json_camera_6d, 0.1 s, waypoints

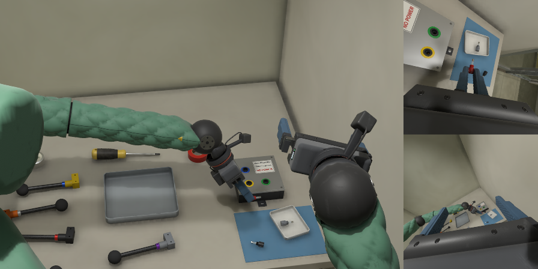R 191 0 1059, 1 -39 92, 97 22 8, 110. L 123 162 1718, 55 75 37, 18 33 -93, 13. Camera 1340, 1 -75 -66
{"right": {"position": [0.191, 0.000, 1.059], "rotation": [0.239, -0.893, -0.381, 0.971, 0.224, 0.083], "gripper": 0.110}, "left": {"position": [0.123, 0.162, 1.718], "rotation": [0.814, -0.579, -0.048, 0.177, 0.326, -0.929], "gripper": 0.013}}

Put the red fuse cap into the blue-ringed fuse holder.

{"right": {"position": [0.191, 0.000, 1.059], "rotation": [0.238, -0.893, -0.382, 0.971, 0.223, 0.083], "gripper": 0.110}, "left": {"position": [0.120, 0.117, 1.741], "rotation": [0.456, -0.651, 0.607, 0.620, -0.257, -0.742], "gripper": 0.008}}
